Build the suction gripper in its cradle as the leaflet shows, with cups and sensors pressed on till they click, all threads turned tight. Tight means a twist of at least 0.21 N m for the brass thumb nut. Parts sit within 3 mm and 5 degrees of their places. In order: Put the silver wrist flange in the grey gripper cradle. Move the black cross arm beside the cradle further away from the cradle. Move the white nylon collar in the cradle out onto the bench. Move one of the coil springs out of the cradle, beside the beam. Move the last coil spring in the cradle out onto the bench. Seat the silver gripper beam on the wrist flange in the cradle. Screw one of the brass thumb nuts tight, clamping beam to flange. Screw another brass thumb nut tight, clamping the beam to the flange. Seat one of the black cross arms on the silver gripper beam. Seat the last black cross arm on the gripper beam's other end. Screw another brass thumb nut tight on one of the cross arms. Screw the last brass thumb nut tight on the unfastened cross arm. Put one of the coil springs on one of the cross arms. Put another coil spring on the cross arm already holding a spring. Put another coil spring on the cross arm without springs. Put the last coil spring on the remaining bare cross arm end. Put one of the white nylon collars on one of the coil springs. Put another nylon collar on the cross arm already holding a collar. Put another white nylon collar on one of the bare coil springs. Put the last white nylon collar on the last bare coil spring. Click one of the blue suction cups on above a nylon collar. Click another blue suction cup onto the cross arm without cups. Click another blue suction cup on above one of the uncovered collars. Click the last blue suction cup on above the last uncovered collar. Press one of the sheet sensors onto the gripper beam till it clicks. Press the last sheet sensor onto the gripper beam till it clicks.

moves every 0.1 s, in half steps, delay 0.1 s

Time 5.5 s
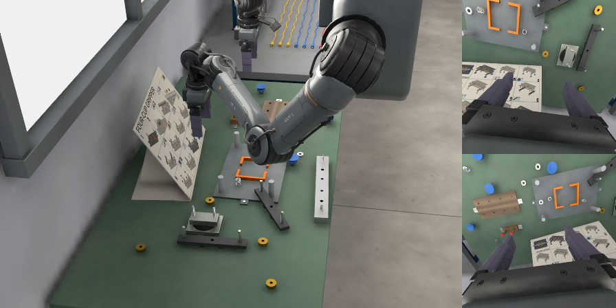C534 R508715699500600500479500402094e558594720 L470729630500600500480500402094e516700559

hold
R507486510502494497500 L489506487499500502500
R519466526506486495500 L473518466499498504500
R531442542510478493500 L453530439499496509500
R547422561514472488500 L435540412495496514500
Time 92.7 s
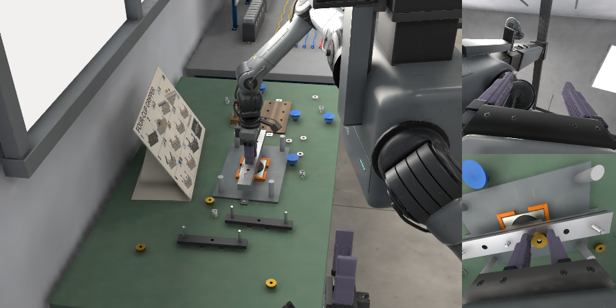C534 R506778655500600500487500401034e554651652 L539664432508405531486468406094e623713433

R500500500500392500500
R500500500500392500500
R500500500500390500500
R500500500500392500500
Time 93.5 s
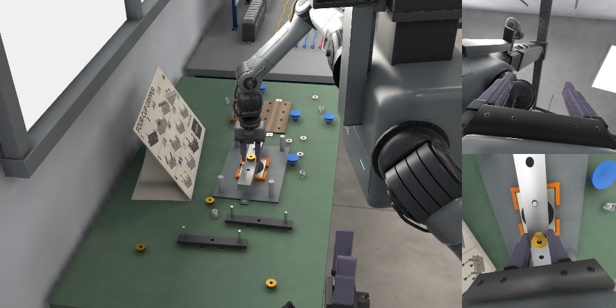C534 R506778655500600500600500497034e553651652 L539664432508405531486468406094e623713433

R500500500500390500500
R500500500500390500500
R500500500500392500500
R500502500498392501500
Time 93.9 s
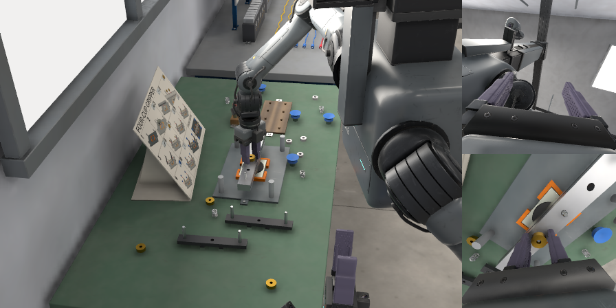C534 R506778655500600500568500573034e553651652 L539664432508405531486468406094e623713433

R500500500498392501500
R500500500500392500500
R500500500500400500466
R500500500500438500500
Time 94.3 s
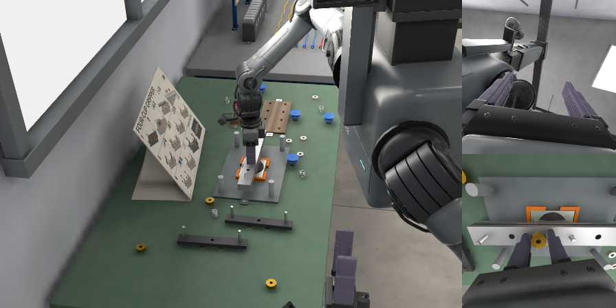C534 R506778655500600500491500600034e553651652 L539664432508405531486468406094e623713433

R500500500500478500500
hold
hold
hold
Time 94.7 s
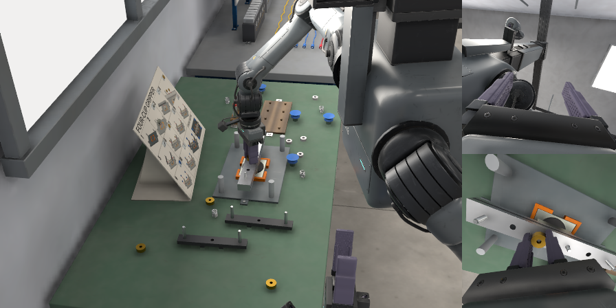C534 R506778655500600500464500593027e553651652 L539664432508405531486468406094e623713433

R498500501501508502500
R498500501501548502500
R498500501500590500500
R498500501500606500500
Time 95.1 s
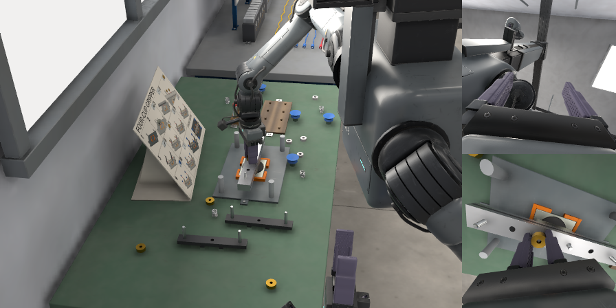C534 R506778655500600500480500598026e553651652 L539664432508405531486468406094e623713433

R498500501500608500500
R498500501500610500500
R498500501500610500500
R498500501500608500500
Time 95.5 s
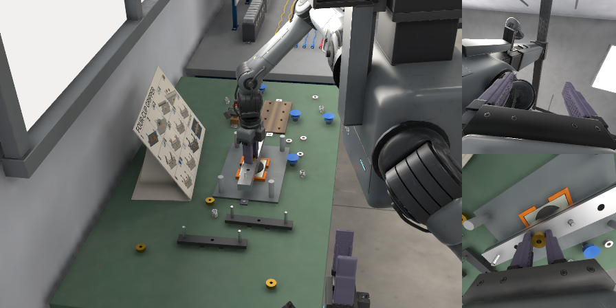C534 R506778655500600500559500581026e554651652 L539664431508405531486468406094e623713433

R498500501500610500500
R500500503500610500500
R500500503500610500500
R500500503502610499500
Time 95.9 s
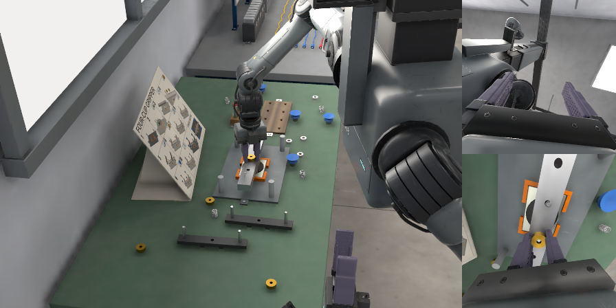C534 R506778655500600500600500510026e554651652 L539664431508405531486468406094e623713433

R500498503502608499500
R500498500500608500500
R500498500500610500500
R500498500500610500500
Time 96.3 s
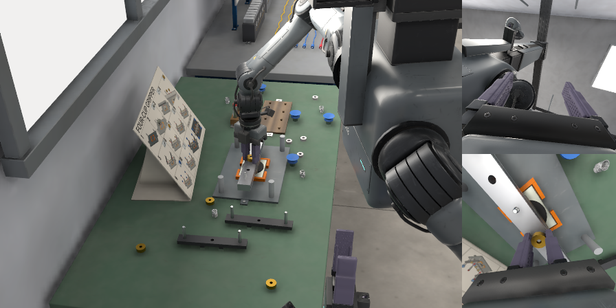C534 R506778655500600500574500432026e554651652 L539664431508405531486468406094e623713433

R500498500500606500500
R501498502500586500500
R500498503500560500500
R500498500500532500500
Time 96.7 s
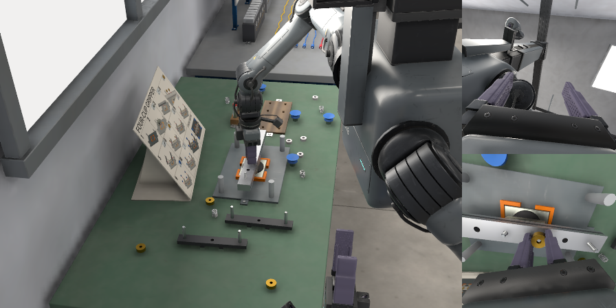C534 R506778655500600500506500400025e554651652 L539664432508405531486468406094e623713433

R500498500500512500500
hold
hold
hold
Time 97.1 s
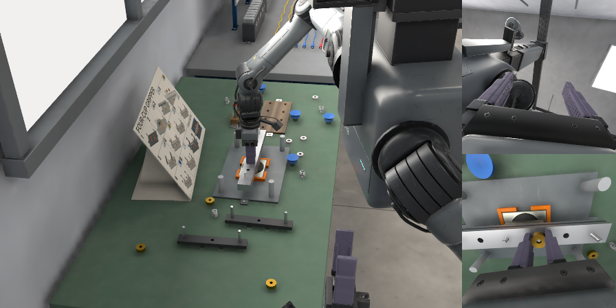C534 R506778655500600500491500400025e554651652 L539664432508405531486468406094e623713433

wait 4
R500498500500518500500
R500498500500536500500
R500498500500542500500
R498498501500540500500
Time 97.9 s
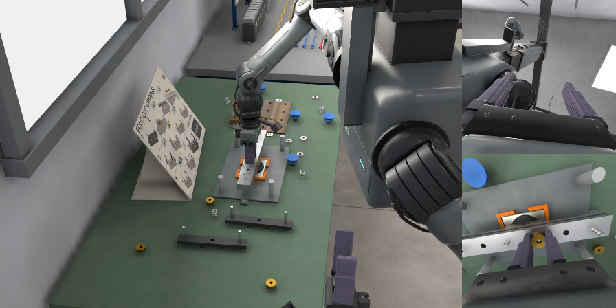C534 R506778655500600500475500403025e554651652 L539664432508405531486468406094e623713433

R498498501500526500500
hold
hold
R500498500500502500510
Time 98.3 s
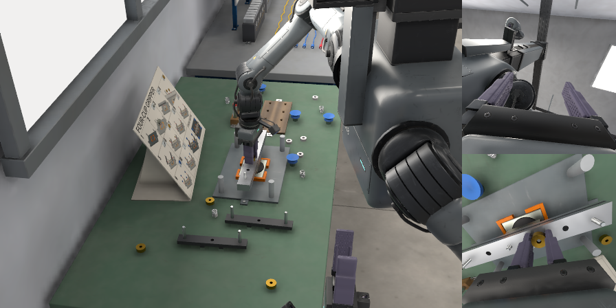C534 R506778655500600500462500408026e553651652 L539664431508405531486468406094e623713433

R500498500500502500508
hold
hold
hold
hold
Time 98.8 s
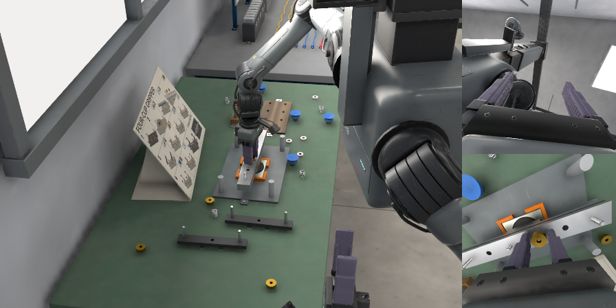C534 R506778655500600500461500408035e554651652 L539664432508405531486468406094e623713433

R500494500
R500470497500498500500
R501448486500488500507
R504456448500454500500
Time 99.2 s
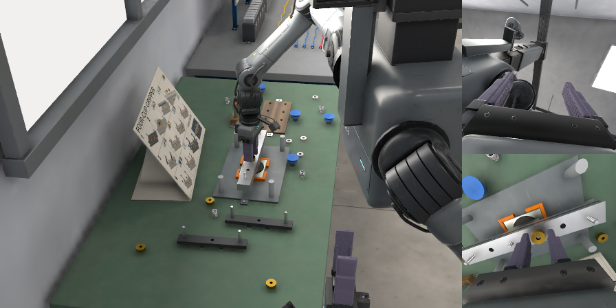C534 R506773654500600500463500407034e554648652 L539664432508405531486468406094e623713433

R506478405500420500500
R509496384499404498500
R509504382499400498500
R508508383500400500500
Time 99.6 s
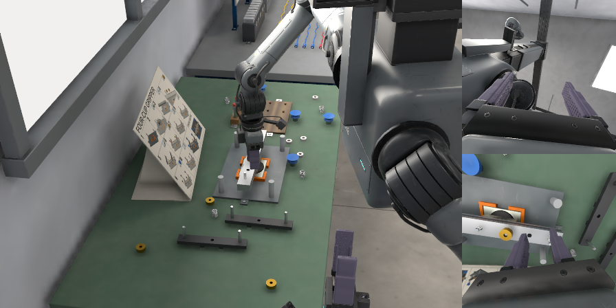C534 R507769634500600500523500403041e554643652 L539664431508405531486468406094e623713433

R508510380500400500500
R508512380500400500500
R508514383500400500500
R507514381500398500500
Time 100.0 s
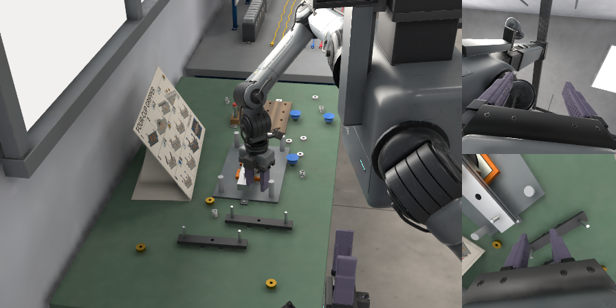C534 R509771607500600500585500447041e553657651 L539664432508405531486468406094e623713433

R507516381500398500500
R508516383499400498500
R509516382499400498500e449596444
R508518380500400500500e421570438
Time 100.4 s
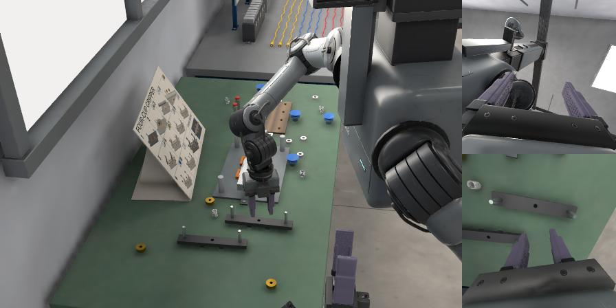C534 R511775580500600500597500523041e547681643 L539664432508405531486468406094e623713433

R507518381500400500500e398548431
R507520381500400500500e386532420
R509522382500400500500e379518408
R510526386500404500500e377502393
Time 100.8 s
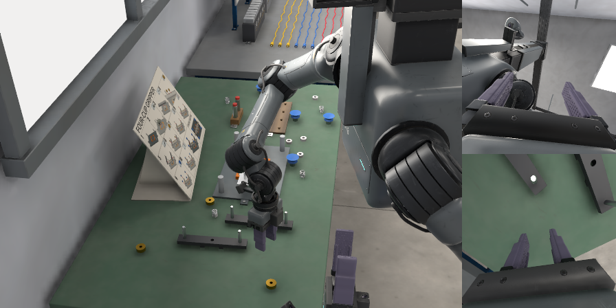C534 R513779553500600500552500585041e526693627 L539664432508405531486468406094e623713433

R508532398500412500500e395496392
R504540432500438500500e443504423
R505540465500468500500
R507526489499488498500
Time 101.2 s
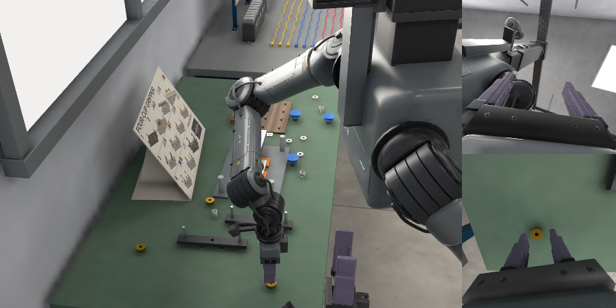C534 R514787534500600500498500600041e505694605 L538664431508405531486468406094e623713433

R503508497
hold
hold
hold
hold
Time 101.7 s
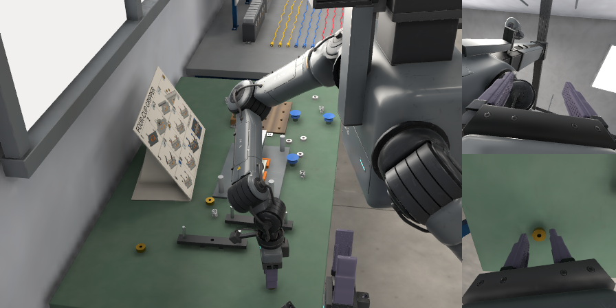C534 R514789534500600500495500600041e505696604 L539664432508405531486468406094e623713433

hold
R500502500
hold
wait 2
R502512499
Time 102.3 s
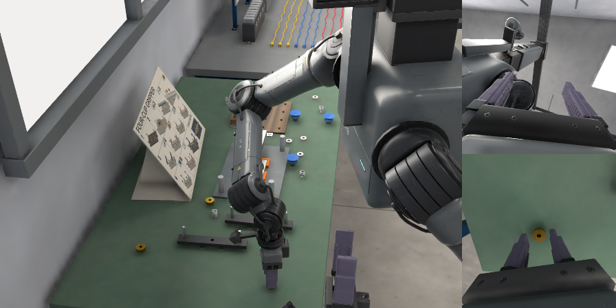C534 R514789534500600500495500600041e505696604 L539664432508405531486468406094e623713433

R503524500
R504526502
R503522500
R500514500
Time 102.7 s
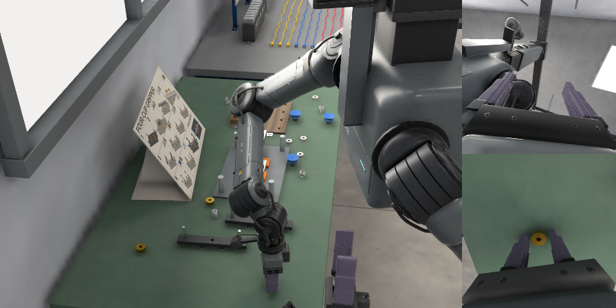C534 R515794534500600500495500600041e506697603 L539664432508405531486468406094e623713433

R499504498
hold
R500498500500500500460
hold
R500500500
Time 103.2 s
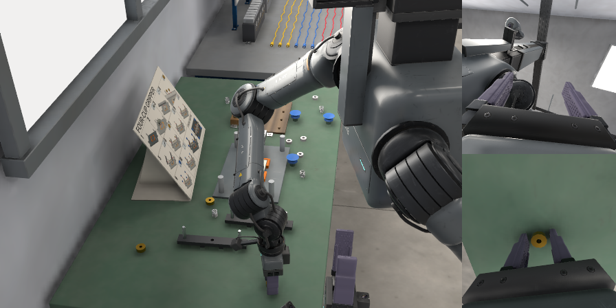C534 R515795534500600500495500600041e507698603 L539664432508405531486468406094e623713433

hold
hold
hold
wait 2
R501472504
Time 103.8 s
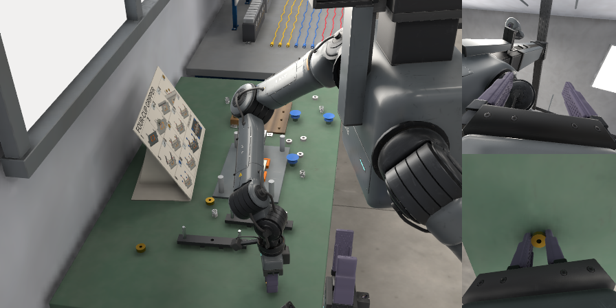C534 R515795534500600500495500600026e507698603 L539664432508405531486468406094e623713433

R500444516500496500500
R495438551501488502500
R495444586502480499500
R497456608502476499500
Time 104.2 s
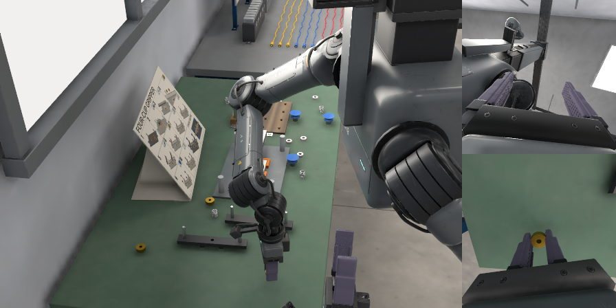C534 R514785539499600500491500600026e506693609 L539664431508405531486468406094e623713433

R495468615500474500500
R496474616500474500500
R495476617500474500500
R495480617500474500500
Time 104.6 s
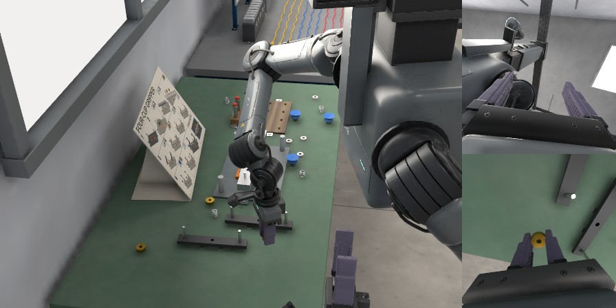C534 R513777564500600500471500596026e518678632 L539664432508405531486468406094e623713433

R495482617500472500500
R495482617500472500500
R496482619500474500500
R496482619500474500500
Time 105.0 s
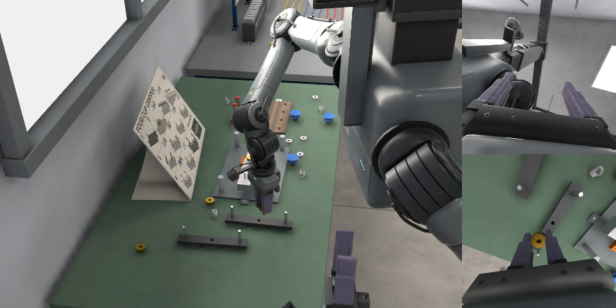C534 R512773590500600500452500588026e538662647 L539664432508405531486468406094e623713433

R495484620500472500500
R493484619500472500500
R495484617500472500500
R496486619500472500500
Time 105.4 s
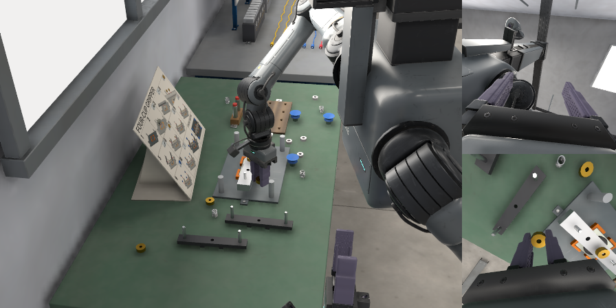C534 R511769617500600500435500576026e555650652 L539664432508405531486468406094e623713433

R496486619500472500500
R495486620500472500500e528486503
R493486619501474502500e518494500
R494488616501474502500e507498499
